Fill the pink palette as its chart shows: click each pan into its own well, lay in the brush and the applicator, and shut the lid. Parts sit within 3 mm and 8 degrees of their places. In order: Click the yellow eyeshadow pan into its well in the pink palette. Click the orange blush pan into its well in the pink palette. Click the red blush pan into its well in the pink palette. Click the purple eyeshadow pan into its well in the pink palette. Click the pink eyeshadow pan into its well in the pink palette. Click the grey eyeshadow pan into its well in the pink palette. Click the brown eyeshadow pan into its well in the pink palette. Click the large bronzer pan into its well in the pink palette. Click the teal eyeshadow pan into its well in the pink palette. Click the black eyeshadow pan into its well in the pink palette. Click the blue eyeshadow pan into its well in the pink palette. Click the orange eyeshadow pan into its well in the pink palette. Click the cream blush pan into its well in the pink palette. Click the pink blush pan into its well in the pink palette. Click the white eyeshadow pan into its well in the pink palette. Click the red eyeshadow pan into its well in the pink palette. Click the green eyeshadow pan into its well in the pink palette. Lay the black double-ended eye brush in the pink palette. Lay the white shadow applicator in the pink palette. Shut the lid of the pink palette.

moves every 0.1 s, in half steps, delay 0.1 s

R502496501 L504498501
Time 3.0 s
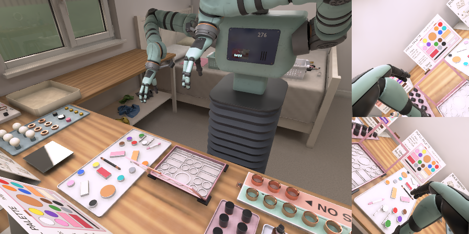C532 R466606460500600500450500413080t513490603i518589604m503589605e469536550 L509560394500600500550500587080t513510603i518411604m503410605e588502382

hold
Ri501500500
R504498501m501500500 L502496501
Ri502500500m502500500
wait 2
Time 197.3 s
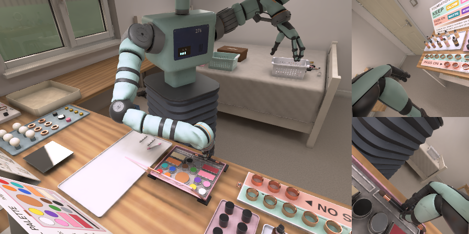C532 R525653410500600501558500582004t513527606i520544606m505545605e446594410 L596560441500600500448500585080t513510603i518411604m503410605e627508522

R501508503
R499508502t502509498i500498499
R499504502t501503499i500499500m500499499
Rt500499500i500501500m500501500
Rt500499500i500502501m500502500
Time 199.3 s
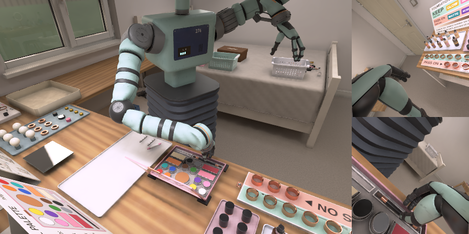C532 R525653410500600501559500581012t512527605i520551605m506552605e446594410 L596560441500600500447500585080t513510603i518411604m503410605e627508522

R498496503t500498500i500502500m500502500
R491490506500494500500t500496500i500504500m500504500
R481484511500488500500e488496497
R469486515500482500500e481494497
R461490520500476500500
R452494526500470500500
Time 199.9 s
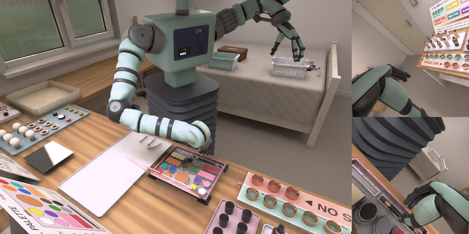C532 R520651412500600500550500587020t512523605i520555605m506556605e442593409 L596560441500600500448500585080t513510603i518411604m503410605e627508522

R445498529500466500500
R443500529502466501500
R442500531502466501500
R442500531500464500500
R443498529500464500500
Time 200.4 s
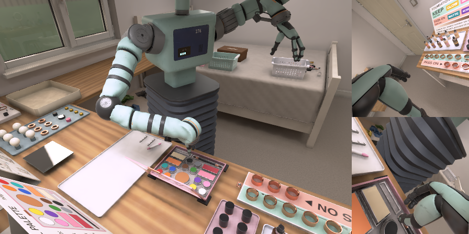C532 R505651420500600500521500598020t512523605i520555605m506556605e434587408 L596560441500600500448500585080t513510603i518411604m503410605e627508522

R443498529501464503500
R443498529501464503500
R442496531502464501500
R442496531500464500500
R443496529500464500500
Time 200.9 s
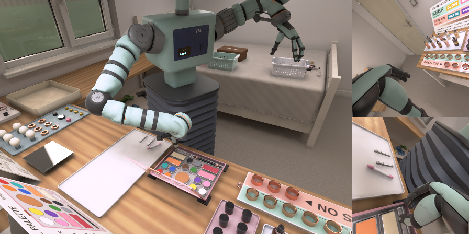C532 R489651428500600500486500599020t512523605i520555605m506556605e427581407 L596560440500600500448500585080t513510603i518411604m503410605e627508522

R443494529501466503500
R442494531501466503500
R444494531502466501500
R452494526500470500500
R461494520500476500500
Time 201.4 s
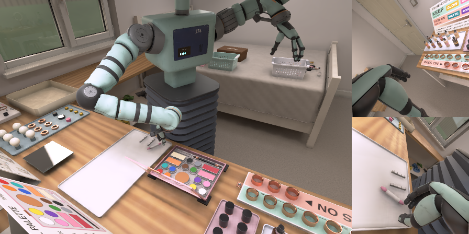C532 R474650436500600500455500590020t512523605i520555605m506556605e422576407 L596560441500600500448500585080t513510603i518411604m503410605e627508522

R471496515501482503500
R482496510501488503500
R491496506500494500500
hold
hold
